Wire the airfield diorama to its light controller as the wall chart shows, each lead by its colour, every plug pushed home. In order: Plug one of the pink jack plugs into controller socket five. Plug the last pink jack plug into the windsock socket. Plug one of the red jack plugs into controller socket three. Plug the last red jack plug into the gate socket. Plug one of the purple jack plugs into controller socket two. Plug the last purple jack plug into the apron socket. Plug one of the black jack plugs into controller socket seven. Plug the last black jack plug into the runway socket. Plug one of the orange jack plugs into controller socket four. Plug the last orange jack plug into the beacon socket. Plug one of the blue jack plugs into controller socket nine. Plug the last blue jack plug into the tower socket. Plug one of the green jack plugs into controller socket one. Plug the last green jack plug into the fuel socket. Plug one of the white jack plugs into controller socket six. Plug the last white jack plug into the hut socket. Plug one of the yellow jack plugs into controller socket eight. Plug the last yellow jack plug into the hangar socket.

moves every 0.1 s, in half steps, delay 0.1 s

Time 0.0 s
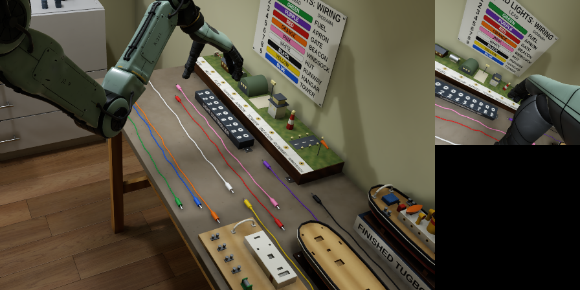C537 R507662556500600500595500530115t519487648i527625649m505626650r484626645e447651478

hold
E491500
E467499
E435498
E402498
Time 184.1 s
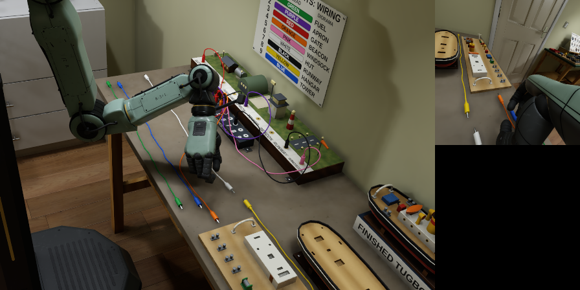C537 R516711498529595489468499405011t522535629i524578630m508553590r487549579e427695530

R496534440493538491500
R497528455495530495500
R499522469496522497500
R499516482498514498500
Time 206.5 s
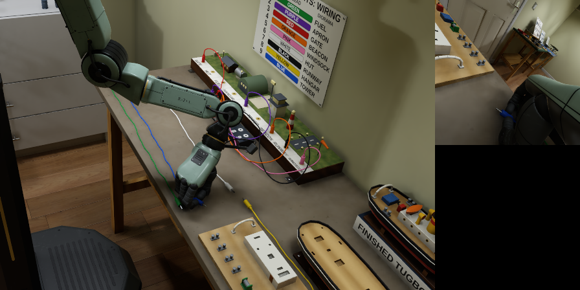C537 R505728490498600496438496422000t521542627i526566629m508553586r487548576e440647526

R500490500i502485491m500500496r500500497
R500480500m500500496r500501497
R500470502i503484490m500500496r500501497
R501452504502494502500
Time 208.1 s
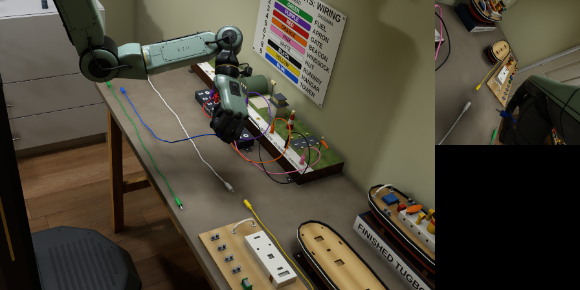C537 R518687514466590472553493416000t521543628i525566630m508554576r487551568e435648534

R533494560481430517500
R531498560479430515500
R530500562478428511500
R530500562477428506500t505516492
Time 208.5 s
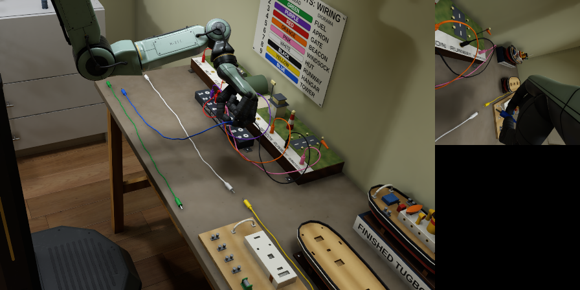C537 R527685528482577439593493464000t521543628i525566630m508554576r487551568e428650537

R528504561475428504500
R528508561476428500500
R529510560476430496500
R527512557477432492500
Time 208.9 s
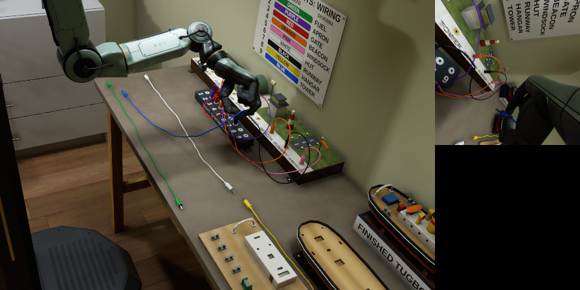C537 R535685541519562424598493519000t521543628i525566630m508554576r487551568e419651535

R527516557480432488500
R526526553484436487500
R522532548486442488500
R519544542488450488500
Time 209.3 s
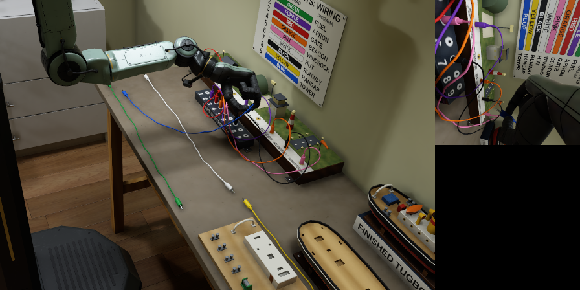C537 R542689552554550432581492558000t521543628i525566630m508554576r487551568e412652531

R515564531494462489500
R509576520497474493500
R504570511500486498500
R502556502502494500500
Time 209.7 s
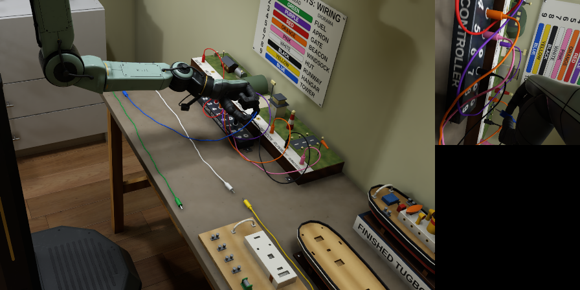C537 R545702559573541445563492577000t522543628i525566630m508554576r487551568e411652530

R498540500
R498524500t503517492i504483490
hold
R500502500
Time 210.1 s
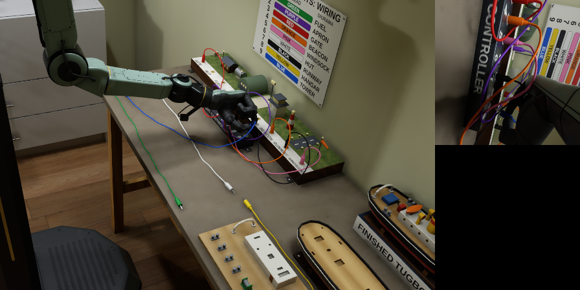C537 R545709559573542446562491578000t521543628i525566631m508554576r487551568e413652531

Rt504518491
hold
R500502500
R502506500498500502500
R504510501495500503500
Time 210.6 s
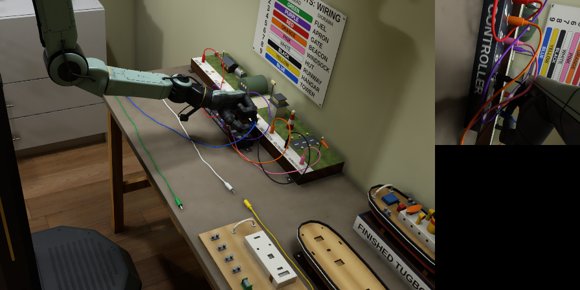C537 R545710559573542446562491578000t521543628i525566631m508554576r487551568e414652531

R502512500495500503500
R500510500
R500510500
R500510498
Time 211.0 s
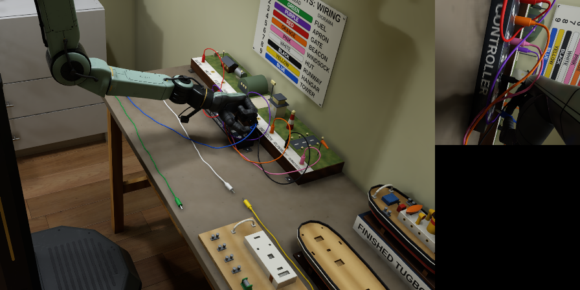C537 R546712560572542445562494578000t521543628i525566631m508554576r487551568e415652532

R502508500
R504506501
R500506500
R494504501502500502500
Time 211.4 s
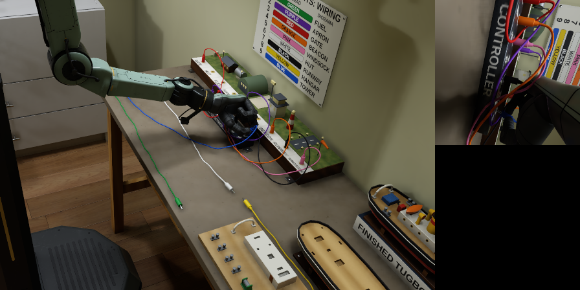C537 R546713560572542445562494578000t520543628i525566631m508554576r487551568e416652532

R490504500
R488506500501500504500
R489506504503500505500
R490508509503500505500
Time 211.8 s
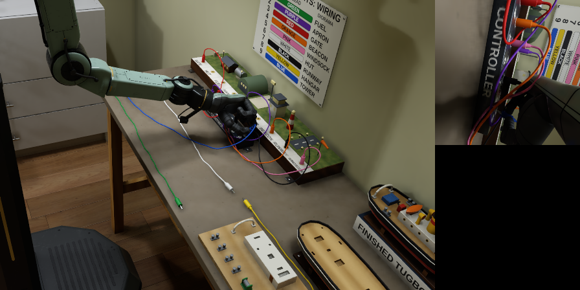C537 R545713560571545446562494578000t519543628i525566631m508554576r487551568e415652532

R489508506503498507500t505518491i504482488
R487508506505498509500
R487508504505500507500
hold
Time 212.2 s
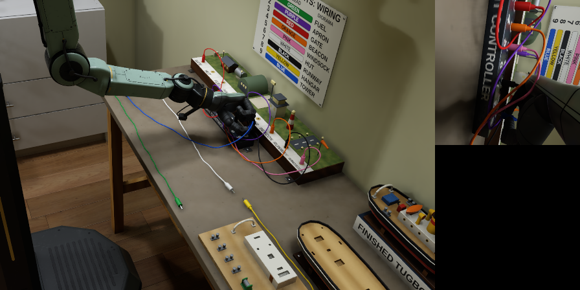C537 R544713561570549448562494578000t518543628i525566631m508554576r487551568e414652532

hold
hold
R494508499501500504500
R494510499505500509500
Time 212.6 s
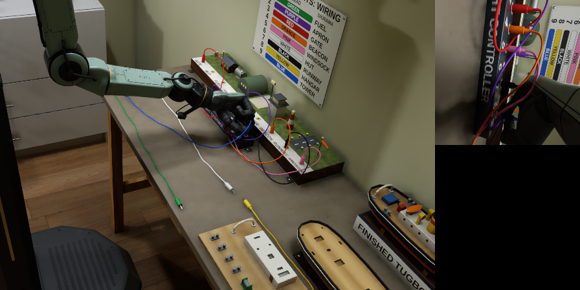C537 R543714561569550448562494578000t518543628i525566631m508554576r487551568e414652531

R494514499508498512500
R492516501510498514500
R492514499508500512500
R495516495
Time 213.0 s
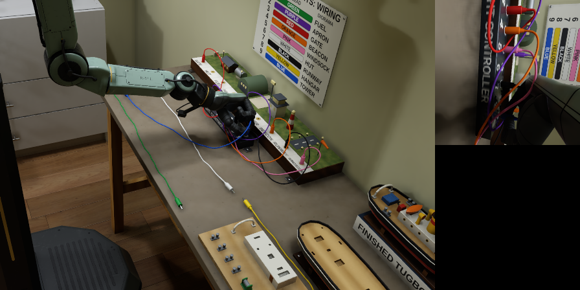C537 R543715562566558452562494578000t518543628i524566632m508554576r487551568e414652531

R497516493
R499518494
R501518494
R498520498
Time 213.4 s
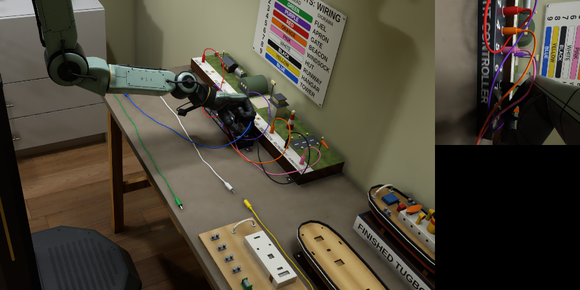C537 R543715561565559453562493578000t518543628i525566632m508554576r487551568e414652531

R498522500
R496522499
R494522499
hold
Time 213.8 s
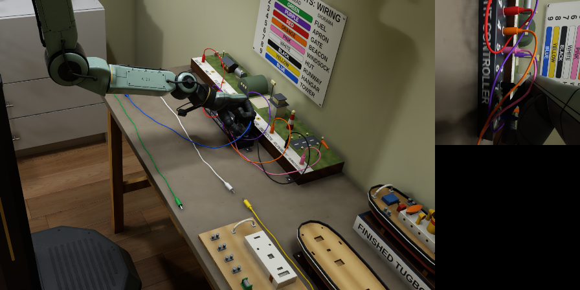C537 R543715562565559453562493578000t517543628i525566632m508554576r487551568e414652531

hold
hold
hold
R496508497i504481488
